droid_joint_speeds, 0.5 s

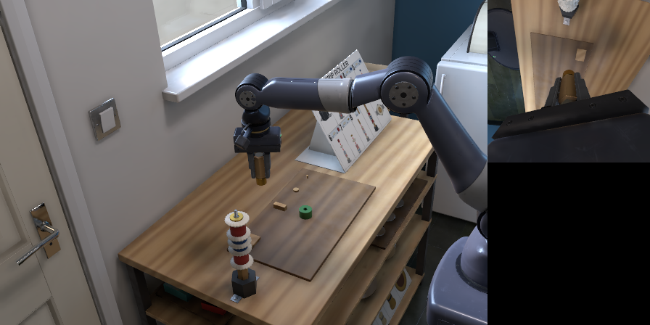R joints -13 43 48 -1 88 -103, 610 128 258, 0 -1 -100, 89 45 0, 24. Torso joints 482. Base. Camera -26 1044 984, 51 -68 -53, -83 -55 -9

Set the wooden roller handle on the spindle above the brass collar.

[-0.37, 0.12, -0.43, 0.00, 0.32, -0.17, 1.00, 0.000, 0.000, 0.000, 0.000]
